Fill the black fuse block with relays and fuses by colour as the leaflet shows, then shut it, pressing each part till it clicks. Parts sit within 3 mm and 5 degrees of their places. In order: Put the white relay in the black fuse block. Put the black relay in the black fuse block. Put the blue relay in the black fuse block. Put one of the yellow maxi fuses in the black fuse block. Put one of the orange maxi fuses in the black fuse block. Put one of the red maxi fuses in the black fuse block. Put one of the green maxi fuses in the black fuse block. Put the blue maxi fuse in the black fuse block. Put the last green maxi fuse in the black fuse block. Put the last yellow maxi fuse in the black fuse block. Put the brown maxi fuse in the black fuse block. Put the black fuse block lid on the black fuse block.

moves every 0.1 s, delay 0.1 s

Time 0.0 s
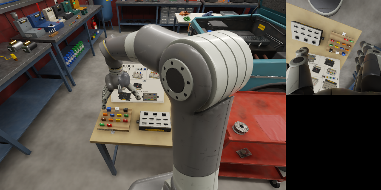C544 R471627371500600500402500480152t500408676i530590678m500590678r470590678e522528292

hold
Ri500503499r500503499
Ri500513494r500513494
Ri500520490r500520490
Ri500528483r500528483
Ri500521485r500521485
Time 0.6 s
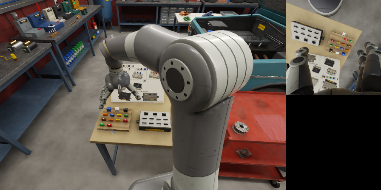C544 R471627371500600500402500480152t500408676i530606671m500590678r470606671e522528292

Ri500511491r500511491
Ri500505496r500505496
Ri500509492r500509492
Rt500501500i500507494m500499500r500507494
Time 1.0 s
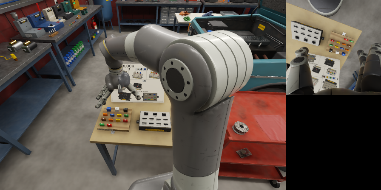C544 R471627371500600500402500480152t500407676i530619662m500590678r470619662e522528292

R496506504500494500500t500509500m500491500
R490516511500484500500t500512500m500488500
R483527520500474500500t500511499m500489499
R478536526500465500500t500509499m500490499
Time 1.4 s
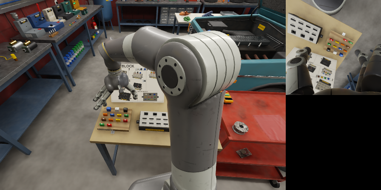C544 R468631375500600500407500464139t500417676i530625657m500580679r470625657e520530295

R476540528500460500500t500508500m500489500
R475541528501458500500t500507500m500488500
R479539528501460501500t500507500m500488500
R483537527500463501500t500507500m500488500
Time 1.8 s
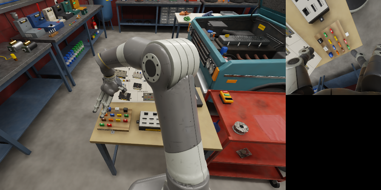C544 R457651388501600499450500413114t500427676i530625657m500564678r470625657e513542318

R489538530500469501500t500507500m500488500
R493541533499477501500t500508500m500488500
R496536529499483502500t500509500m500488500
R500528523499487502500t500509499m500488500
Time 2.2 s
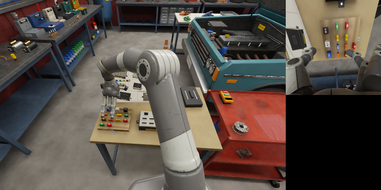C544 R453666400501600497484497401094t500434676i530625657m500551678r470625657e510553331

R501515513500492501500t500510499m500488500
R501506505t500510500m500488500
R500500501t500510500m500488500
Rt500510500m500488500
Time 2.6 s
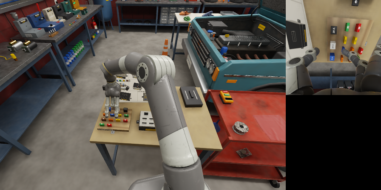C544 R453672405500600496494496400069t500445676i530625657m500537678r470625657e510561338

Rt500512500m500494500
Rt500512500m500495500
Rt500512500m500496500
Rt500512500
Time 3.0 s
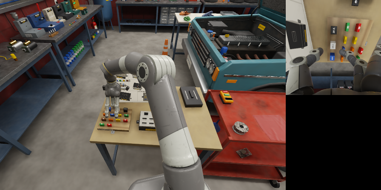C544 R453672405500600496494496400045t500459676i530625657m500527678r470625657e510560338

R500501500t500512500
R499509500t500502499m500496499
R499517500t500507498i500497502m500487496r500498502
R500520501t500505500i500500499m500501500r500500499
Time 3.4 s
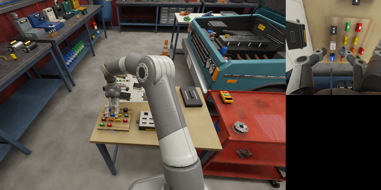C544 R453674405500600496493496400033t500467676i530624657m500524678r470625657e509561339

R500519501t500506499i500499500m500494498r500499501
R500517500t500500501i500503498m500507502r500501498
R500515499t500501501r500504496
R500509499
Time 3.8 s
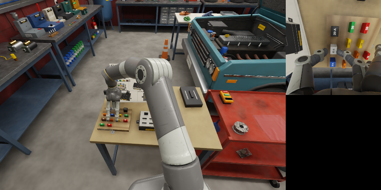C544 R453682405500600496493496400027t500471675i530625657m500521677r470621660e509565341

Rr500503497
Rr500503497
hold
Rt500504500m500497500r500504496
Rt500505500m500496500
Rt500505500m500495500
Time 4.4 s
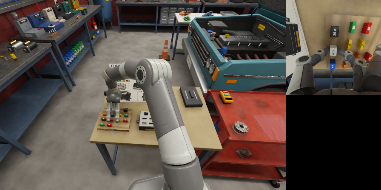C544 R453684405500600496493496400029t500473676i530625657m500525678r470620661e508566342

Rt500505500m500495500
Rt500505500m500495500
Rt500501500m500499500
Rt500508497i500498502m500488495r500503497
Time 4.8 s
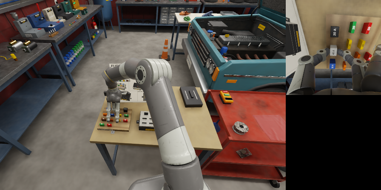C544 R453684405500600496493496400019t500478676i530625657m500520678r470620661e508566342

Rt500516493i500494505m500476489r500499500
R500499500t500522490i500492507m500467483r500496503
R500492500i500492506m500468484r500495504
R501482500i500492506m500467484r500496503
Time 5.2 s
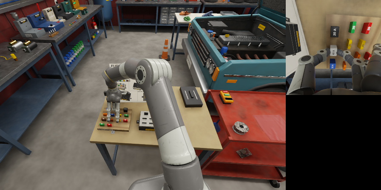C544 R453683405500600496493496400015t500480675i530619662m500519677r470613666e508566342

R509471498t500521491i500492506r500497502
R519465496i500492505
R535473492i500492505r500499501
R548487489499500500500i500493504
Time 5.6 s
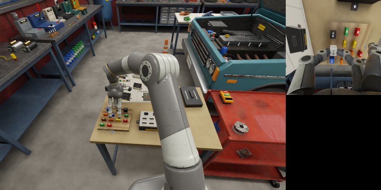C544 R459671404500600497494497400015t500480675i530609669m500518677r470607671e512559337

R554496488498500500500i500492504
R555499487
R554500487i500493503
R553500487498500500500i500494503
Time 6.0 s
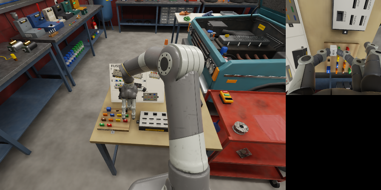C544 R482669398499600496494496400015t500480675i530600674m500518677r470608670e525549330

R548501489
R540502491
R528506494499500499500
R518509496
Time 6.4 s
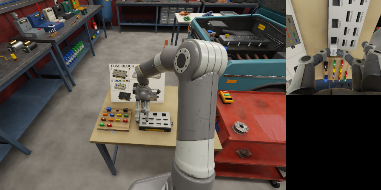C544 R502670394499600495494495400015t500480675i530595676m500518677r470608670e535544324

R509508498
hold
hold
hold
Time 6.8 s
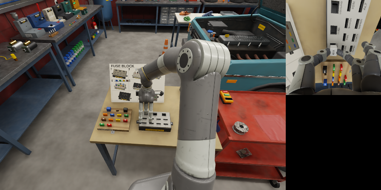C544 R505672393499600494494494400015t500480675i530595676m500518677r470608670e537544324

R500502500
R500505500501501500500
R500506500
R500506500
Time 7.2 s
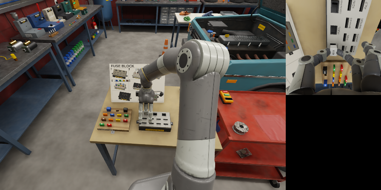C544 R505674393500600494493494400015t500480675i530595676m500518677r470608670e537544325

R500506500
R500507500
R500508500
R500510499
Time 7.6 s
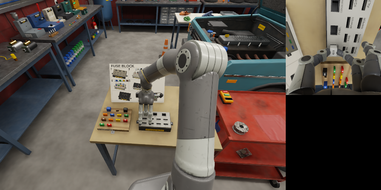C544 R505677393500600495493495400015t500480675i530595676m500518677r470608670e536546327

R500513499
R500516499
hold
hold
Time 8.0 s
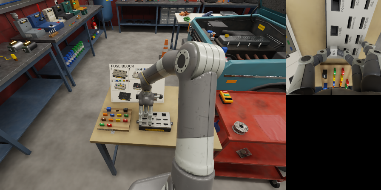C544 R505679393500600495493495400015t500481674i530595676m500519677r470608670e536547328

R500506499
R500502499
R500501499
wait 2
Rt500511496m500483494
Rt500500499m500499500
Rt500498500m500501500
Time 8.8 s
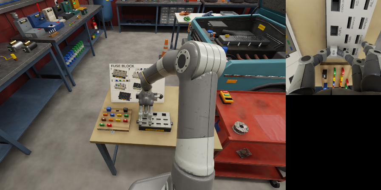C544 R505679393500600495493495400017t500479675i530595676m500519677r470608670e536546327

Rt500498500m500502500
Rt500497500m500503500
Rm500503500
Rt500498500m500502500
hold
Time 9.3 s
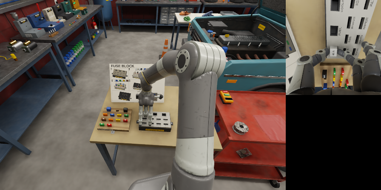C544 R505679393500600495493495400023t500476675i530595676m500523677r470608670e537546327

R500494501t500498500i500514492m500501500r500508494
R500483501i500517491m500502500
R493479502t500498501i500520488r500509493
R482483505t500498501i500516489r500510492
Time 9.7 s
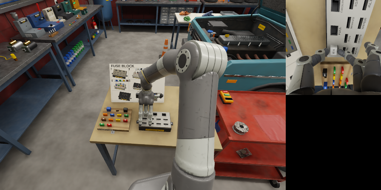C544 R505674393499600495493495400027t500474675i530609669m500524677r470614666e536544325

R468490510i500512490m500501501r500509493
R457497513i500508493e477509512
R452501514501500500500e474513515
R450502515r500502498
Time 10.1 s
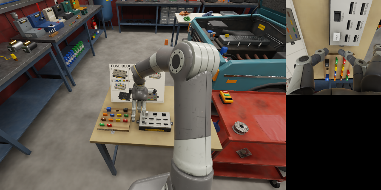C544 R492671397499600495493495400030t500473676i530622659m500526678r470623659e530547328

R454505514
R459509513501499500500i500501499r500503497
R470516509
R486523504
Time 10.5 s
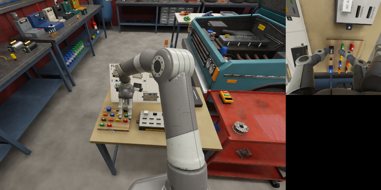C544 R470674403500600495493495400030t500473676i530624657m500526678r470622659e518557337

R497525501
R501520501
R501512500
R500505499
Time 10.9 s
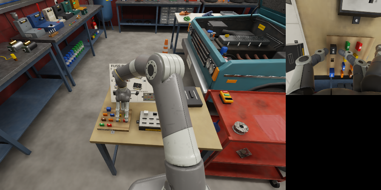C544 R468683404500600496493496400030t500473676i530625657m500526678r470622659e517560340

R501501499
hold
hold
Rt500505500m500494500r500502498
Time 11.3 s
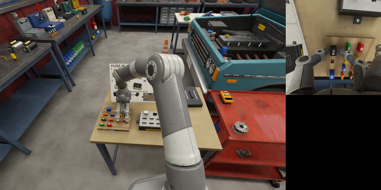C544 R468684404500600496493496400030t500473676i530625657m500526678r470622659e517561340

hold
Rt500505500m500494500
Rt500505500m500494500r500503497
Rt500505500m500499500
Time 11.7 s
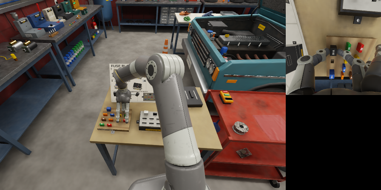C544 R469684404500600496493496400020t500477676i530625657m500521679r470621660e517561340

Rt500508497i500497503m500487495r500502498
Rt500515493i500495505m500475488r500499501
Rt500521490i500493506m500464482r500495504
R500495500i500492506m500466482r500493506
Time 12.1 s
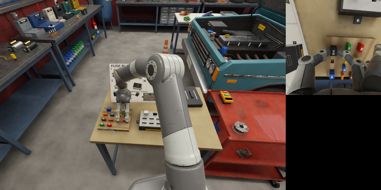C544 R469684404500600496493496400016t500480675i530622660m500519678r470619662e517561340

R500487500t500521491i500492506m500465483r500492506
R502476500i500492506m500466483r500493505
R505465499i500492505
R516464496i500492505r500499501
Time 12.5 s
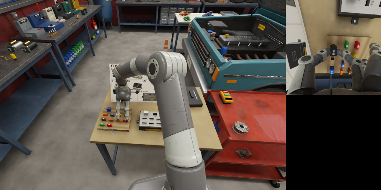C544 R469676404500600496493496400015t500480675i530612667m500519678r470608670e518558338

R533474491i500492505
R546487489i500492505
R551495489499500500500i500492504
R552499488498500500500
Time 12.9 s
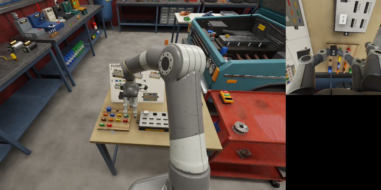C544 R485667400500600497494496400015t500480675i530602673m500519678r470608670e526549330

R552500488
R551500488i500496501
R550500488498501500500e525493488
R543502489e526497492
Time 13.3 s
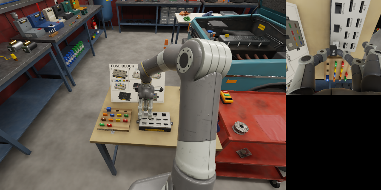C544 R507667395499600495493495400015t500480675i530596676m500519678r470608670e536543323

R533505492499500499500e523500495
R521509495e519503501
R510514498e516507507
R504514499e511507507
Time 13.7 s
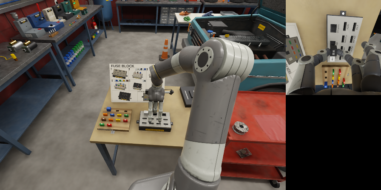C544 R520670392500600494493494400015t500480675i530594676m500519678r470608670e547542320

hold
hold
hold
hold
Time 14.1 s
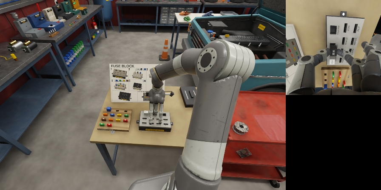C544 R521672392500600494493494400015t500480675i530594676m500519678r470608670e550544322

R500502501498500501500
R500505501496500501500
R500507501
R500507501
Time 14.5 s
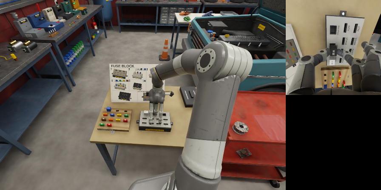C544 R521674392499600490493490401015t500480675i530594676m500519678r470608670e550546324

R500506500
R500507500
R500509500
R500510499
